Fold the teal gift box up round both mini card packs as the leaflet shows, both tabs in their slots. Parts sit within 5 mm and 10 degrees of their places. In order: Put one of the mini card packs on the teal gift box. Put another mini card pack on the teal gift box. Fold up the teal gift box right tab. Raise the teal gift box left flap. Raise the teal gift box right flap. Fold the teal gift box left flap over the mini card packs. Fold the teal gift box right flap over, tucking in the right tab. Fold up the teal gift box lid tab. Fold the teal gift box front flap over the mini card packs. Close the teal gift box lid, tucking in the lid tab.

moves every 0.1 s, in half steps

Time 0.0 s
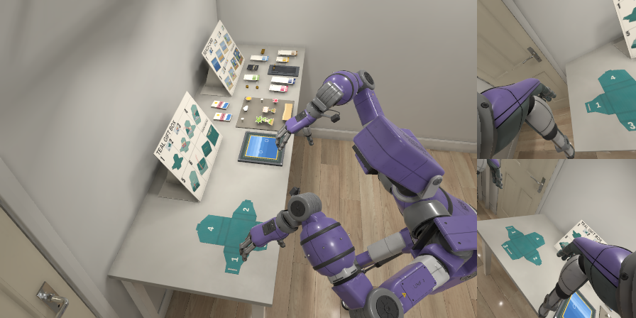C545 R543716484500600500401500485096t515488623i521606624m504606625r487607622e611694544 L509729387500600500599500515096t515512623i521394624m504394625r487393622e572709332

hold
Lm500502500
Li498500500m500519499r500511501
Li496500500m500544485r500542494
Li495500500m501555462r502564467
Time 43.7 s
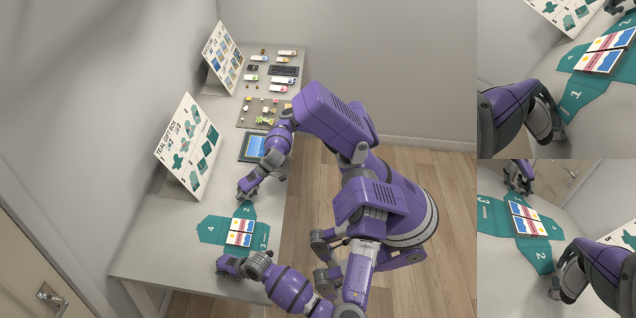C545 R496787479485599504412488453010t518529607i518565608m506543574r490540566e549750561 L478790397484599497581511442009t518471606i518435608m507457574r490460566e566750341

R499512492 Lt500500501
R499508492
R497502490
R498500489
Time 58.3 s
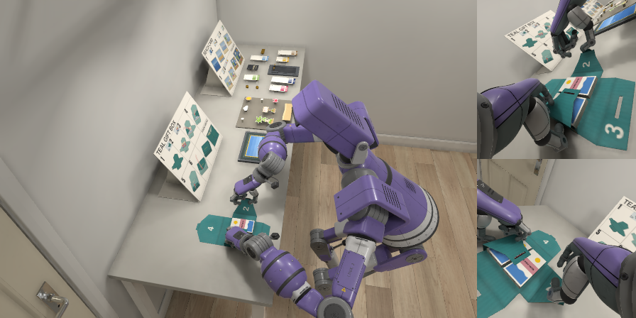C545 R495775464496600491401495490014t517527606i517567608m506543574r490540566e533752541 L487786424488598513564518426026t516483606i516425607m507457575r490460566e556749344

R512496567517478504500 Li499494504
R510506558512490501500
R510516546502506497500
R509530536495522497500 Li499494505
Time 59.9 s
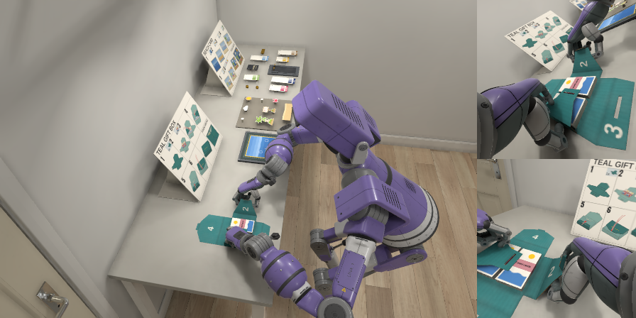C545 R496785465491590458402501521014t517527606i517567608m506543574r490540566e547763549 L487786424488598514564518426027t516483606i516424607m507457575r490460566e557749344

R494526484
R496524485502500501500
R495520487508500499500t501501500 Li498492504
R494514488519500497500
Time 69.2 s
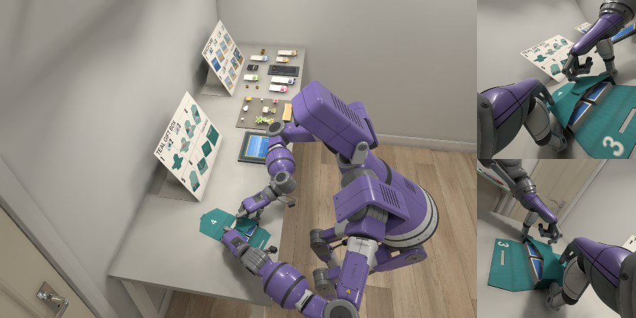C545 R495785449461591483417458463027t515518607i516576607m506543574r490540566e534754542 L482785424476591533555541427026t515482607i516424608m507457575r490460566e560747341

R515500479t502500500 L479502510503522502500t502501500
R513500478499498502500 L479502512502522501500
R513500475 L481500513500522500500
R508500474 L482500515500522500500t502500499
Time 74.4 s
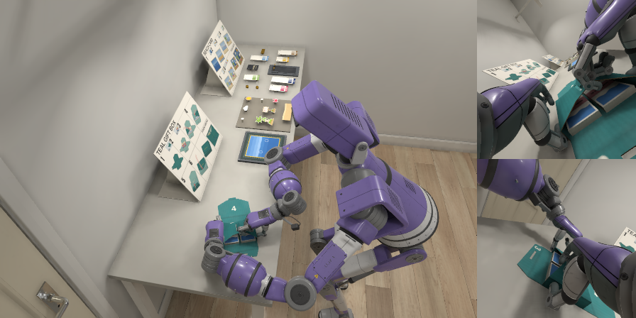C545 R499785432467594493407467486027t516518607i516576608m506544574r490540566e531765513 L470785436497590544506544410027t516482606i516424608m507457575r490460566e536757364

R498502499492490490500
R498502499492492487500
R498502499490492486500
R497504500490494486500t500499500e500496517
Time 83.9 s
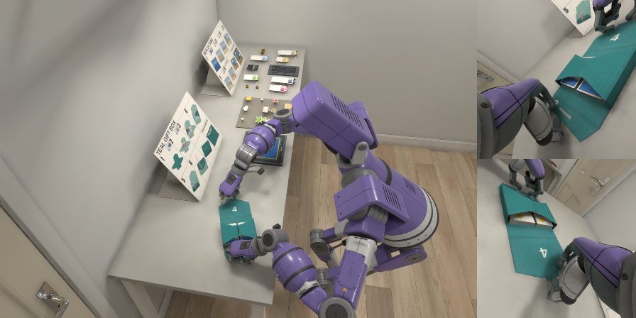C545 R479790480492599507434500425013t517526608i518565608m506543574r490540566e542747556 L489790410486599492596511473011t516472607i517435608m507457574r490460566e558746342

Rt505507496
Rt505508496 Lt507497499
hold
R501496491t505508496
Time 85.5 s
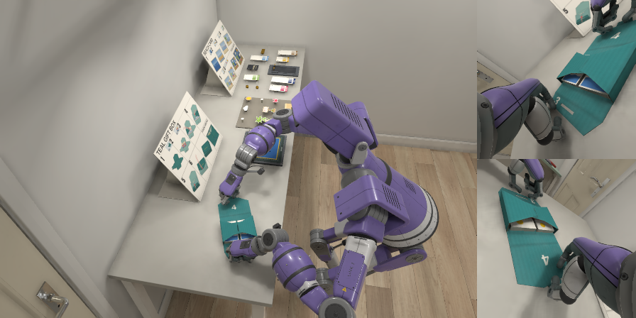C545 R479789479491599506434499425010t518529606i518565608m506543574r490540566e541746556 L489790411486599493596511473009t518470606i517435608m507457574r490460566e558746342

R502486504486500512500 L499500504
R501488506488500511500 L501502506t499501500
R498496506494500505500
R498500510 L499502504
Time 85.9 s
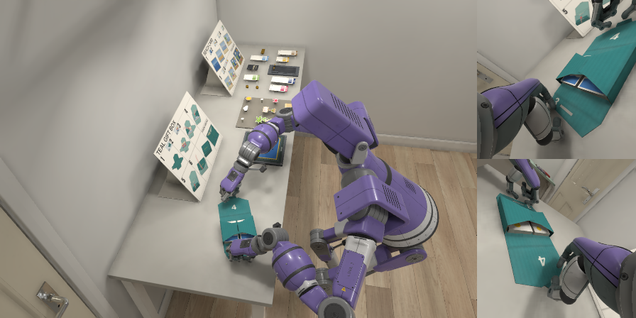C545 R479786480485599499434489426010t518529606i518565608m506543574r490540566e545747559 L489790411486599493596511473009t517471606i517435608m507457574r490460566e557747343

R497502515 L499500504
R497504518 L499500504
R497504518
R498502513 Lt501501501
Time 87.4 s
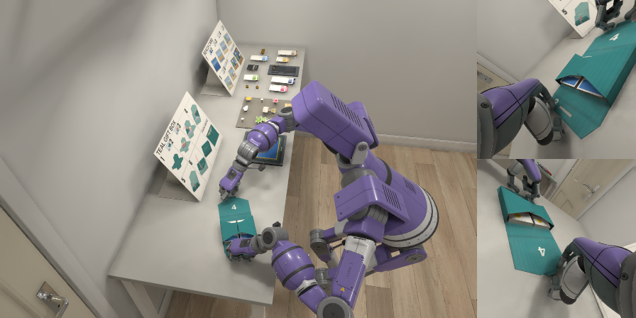C545 R478789484486599500434491425010t518529606i518565608m506543574r490540566e547747561 L489790412486599493596511473009t518471606i517435608m507457574r490460566e557748343

R501504491496500502500
R501500491499500502500
R502498490501500498500
R502498490502500497500
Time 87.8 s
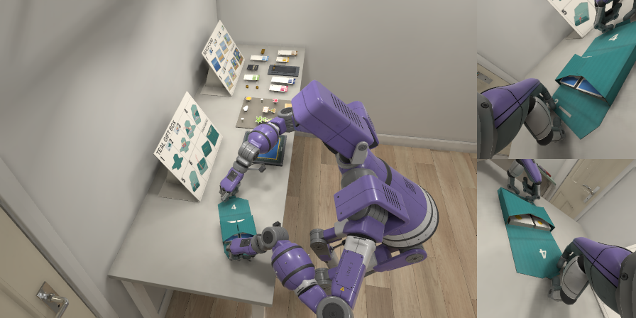C545 R479789482485599499435490425010t516529606i518565608m506543574r490540566e546748560 L489790412486599493596511473009t517471606i517435608m507457574r490460566e557748343

R501500491505500496500 Lt501501501
R501500491505500496500
R501500491503500495500
R502500490503500495500t502500500
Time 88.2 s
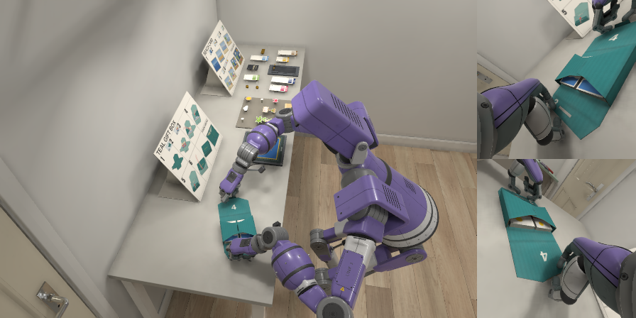C545 R479789481488599502434494425010t516529606i518565608m506543574r490540566e544747558 L489790412486599493596511473010t517471606i517435608m507457574r490460566e557748343

R502500490
R501500491
R501500491499500502500 L500502497
R500502493498500503500
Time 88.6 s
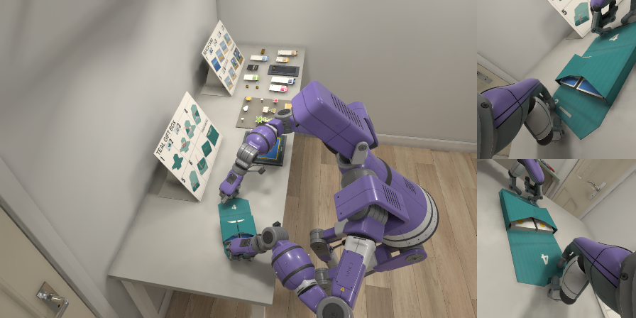C545 R479789479489599503434495425010t518529606i518565608m506543574r490540566e543748557 L489790412486599493596511473010t518471606i517435608m507457574r490460566e557747343

R501502496495500504500
R501496498495500504500
R500490503495500504500
R499486504495500504500
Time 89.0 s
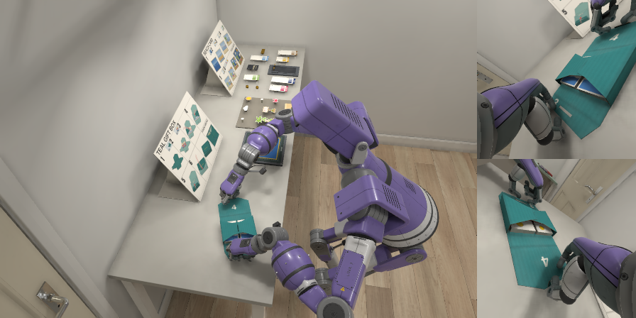C545 R479788479486599500435490425010t518529606i518565608m506543574r490540566e544748558 L489790412486599493596511473009t518471606i517435608m507457574r490460566e557747343

R499488509497500505500
R496492517
R496496524t499500500 Lt499501501
R495498521
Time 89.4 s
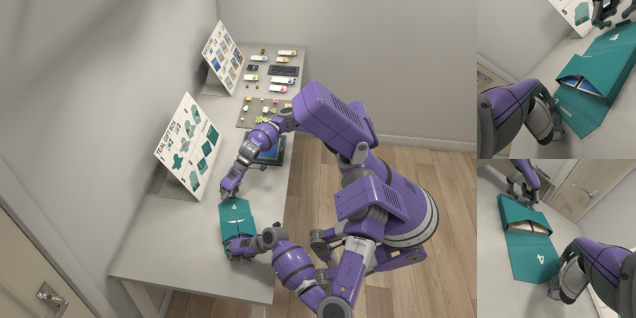C545 R479786482484599498435488425010t518529606i518565608m506543574r490540566e547747560 L489790412486599493596511473009t518471606i517435608m507457574r490460566e557747343

R498498513
R499500504 L500502497
hold
hold
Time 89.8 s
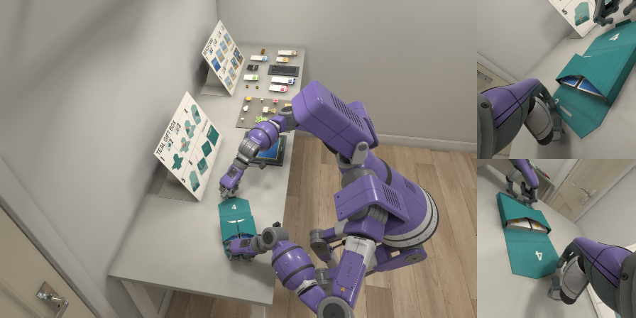C545 R478786484484599498435488425010t517529606i518565608m506543574r490540566e547747561 L489790412486599493596511473009t518471606i517435608m507457574r490460566e557747343

hold
R500502497500500497500
R501506496500502497500
R501512496
R501516496 L501502498t499501501
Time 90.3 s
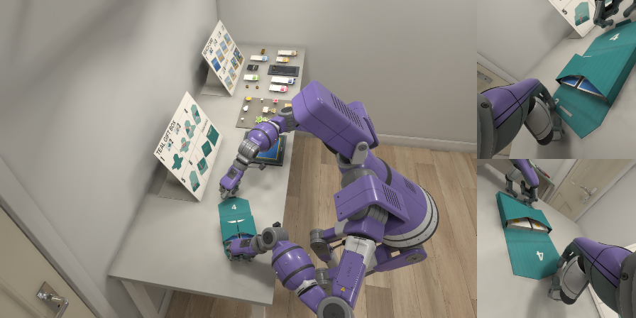C545 R479787483485599498434488426010t517529606i518565608m506543574r490540566e547747561 L489790412486599493596511473009t518471606i517435608m507457574r490460566e557747343

R501516496e498500499
R501516496
R500510493 L499502502
R502504487 L499500504
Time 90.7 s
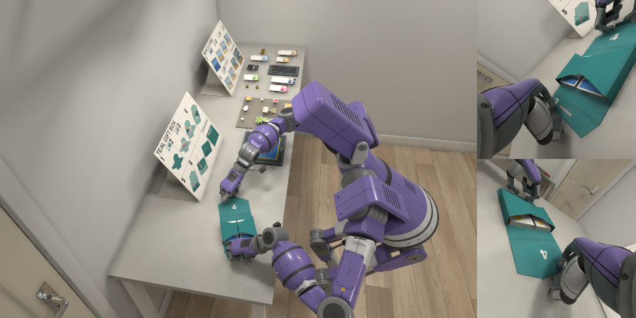C545 R479790482485599498434488426010t517529606i518565608m506543574r490540566e547748560 L489790412486599493596511473009t517471606i517435608m507457574r490460566e557747343

R502500487 L498500506
R501498491 L498500506
R501492491
R500484493t503501500 L499496504t503500500
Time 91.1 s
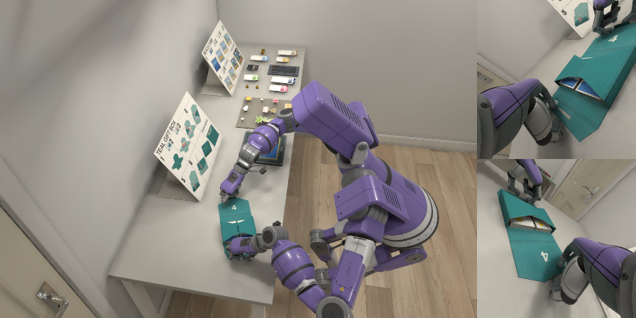C545 R479790480485599498434489426011t515528607i518565608m506543574r490540566e546748559 L489790413486599493596511473010t515472607i517435608m507457574r490460566e556748344

R500476493 L499494504
R502472494 L499492504t504500500
R502472490t504502499 L499490504t505499499
R504472488 L499488504
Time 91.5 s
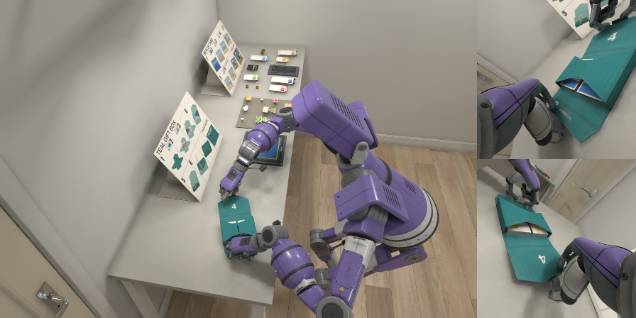C545 R479784480485599498434489426011t516528607i518565608m506543574r490540566e545746559 L489789413486599492596511473011t515473608i517435608m507457574r490460566e556748344

R503470485t504502498 L498488506t505498498
R504470481t505503498 L499488509t506497498
R503470478 L498488510t506497498
R504472476 L499488512
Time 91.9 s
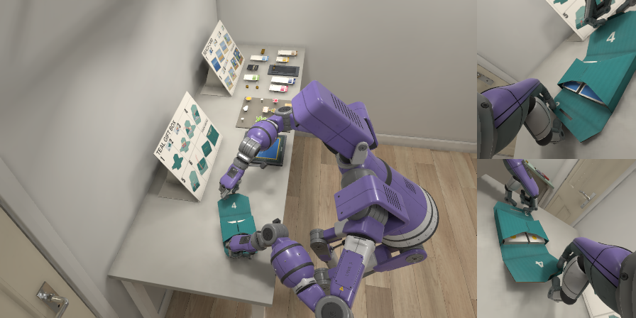C545 R479778477485599498434488426011t517528606i518565608m506543574r490540566e542744558 L489787413486599492596511473011t516473607i517435608m507457574r490460566e555747344

R505476472 L498490513t506497498
R506476470t504502500 L499490516t506497498
R506478467 L499490516t507496498
R505484465 L499492516
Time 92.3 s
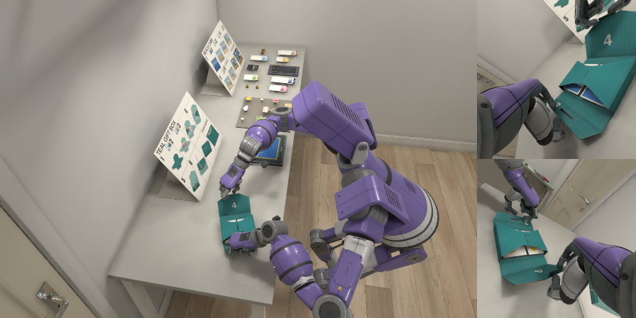C545 R480772472485599498434488426009t518530604i518565608m506543574r490540566e538743555 L488785415486599492596511473010t517471606i517435608m507457574r490460566e554748345

R506486460t502501502 L497494518
R506486460t500500502 L497496515t500500501
R504488473t498499501 L499496509500498500500t496502502
R502492490t497498501 L499496502
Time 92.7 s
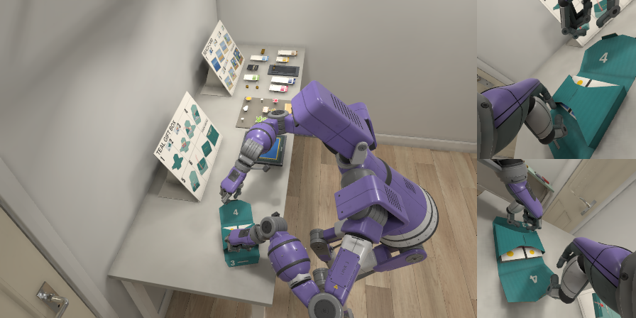C545 R481769464485599498434489426008t520531606i518565608m506543574r490540566e534743549 L488784418486599493596511473007t522469605i517435608m507457574r490460566e551749347

R499488504502504497500 L500492493502498497500t497502501
R499482512502506494500e494478501 L500490486505496493500
R499486504500510493500 L502494480509492491500
R501496498500514493500 L503500478511488491500
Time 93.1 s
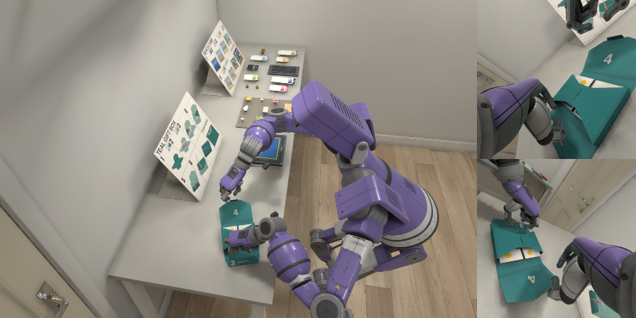C545 R482766465488599499431491429010t518529607i518565608m506543574r490540566e533740549 L488782415491599496597508477010t518471607i517435608m507457574r490460566e552747346

R504504488499518492500 L504506476516482491500
R504508481496522492500 L503510475520476492500
R504512476496524492500 L503514475520474492500
R503514478495522494500 L503514478516476494500
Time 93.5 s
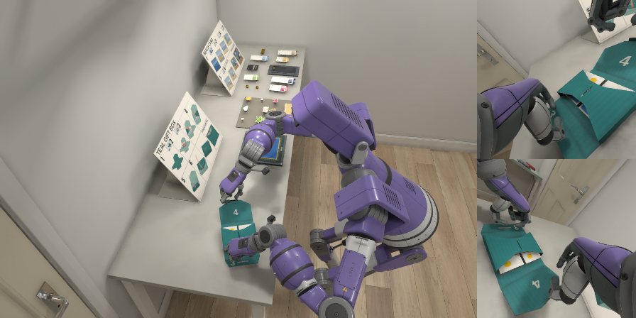C545 R483768461494600498420495440010t518529607i518565608m506543574r490540566e531741545 L489784411496600508600504494010t518471607i517435608m507457574r490460566e557745342

R501510484496514495500 L502510487512482496500
R501506491498506499500 L502506494
R502502497500502500500 L501502498503496500500
hold
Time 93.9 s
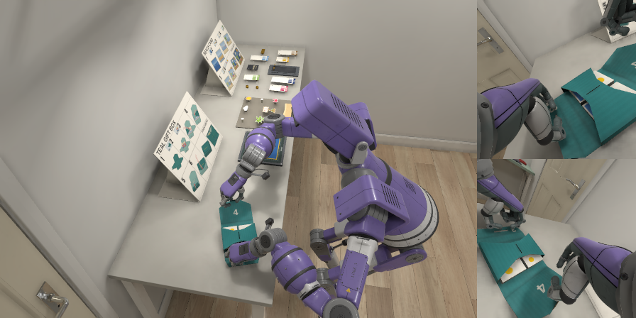C545 R483769459496600497416495446010t518529607i518565608m506543574r490540566e530742543 L490786409497599514600502503010t518471607i517435608m507457574r490460566e560745341

R500500500
hold
R498502499500502500500t499497500i499502500 L500500497
R502504490498516499500t499492501i499508500 L504500488498496499500
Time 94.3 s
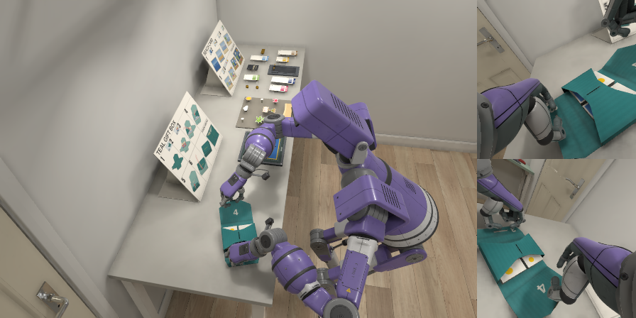C545 R483770459496600497415495448012t517528607i517566608m506543574r490540566e530742542 L490786409497599514600502503010t518471607i517435608m507457574r490460566e560745341

R507510480496530495500t498490501i499511500 L507500480500492497500
R507512476495534494500t499491501 L509502477500490497500
R507516476495536494500t499495499 L510504475500490497500
R507520476493538495500 L508504479500492497500
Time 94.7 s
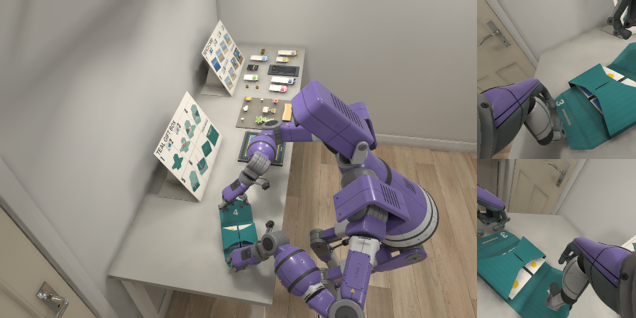C545 R485773454500600493404498471027t516518607i517576608m506543574r490540566e527746536 L492786404498599513599501510010t518471607i517435608m507457574r490460566e562742339

R507524476495536497500e489514463 L507504483501494498500
R506528477496526495500 L504510488500496500500
R505532482495518497500 L502516494
R502538490494508498500 L500520500
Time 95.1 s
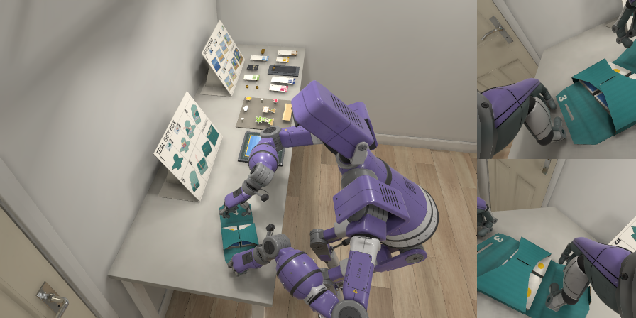C545 R486779449501599490401500489027t516517607i517576608m506543574r490540566e526749529 L492788402498599513599500512010t518471607i517435608m507457574r490460566e564741338

R502544494494502498500 L500518500
R501544496496500499500 L499512502
R501540496497500500500 L499506502
R501532496497500500500 L499504504
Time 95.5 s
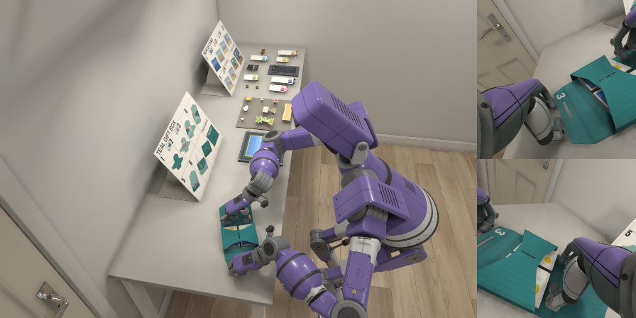C545 R486788448501599487401500489027t516517607i517576608m506543574r490540566e529755529 L492791402498599513599500512010t518471607i517435608m507457574r490460566e564742338

R501522496 L501502506
R501512496
R501506496
R502502494497500500500
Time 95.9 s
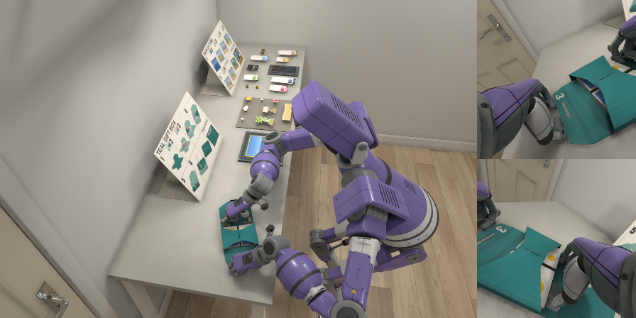C545 R486790447501599486401500489027t516517607i517576608m506543574r490540566e530757529 L492791403498599513599500512010t518471606i517435608m507457574r490460566e564743338

R500500493496500499500
R500500493494500498500t501500500
R501500491493500500500
R501500491493500500500
